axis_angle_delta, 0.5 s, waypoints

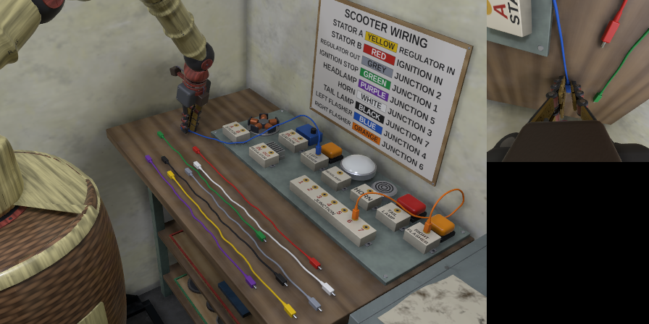R 366 -702 24, 33 -6 -94, -8 99 -10, 11. Base. Camera -707 133 806, 58 -59 -56, -71 -71 0

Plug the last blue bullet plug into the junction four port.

position: -5.7 1.5 6.3; rotation: -0.73 0.27 0.63 20.3; gripper: 0.0
